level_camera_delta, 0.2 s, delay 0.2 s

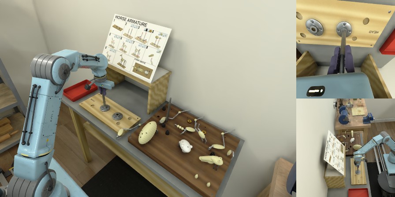R -240 608 819, 0 100 0, -93 0 37, 12. Base. Camera 714, 3 61 79, 100 -6 0

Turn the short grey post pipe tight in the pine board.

R503500505501602500488 B500500500
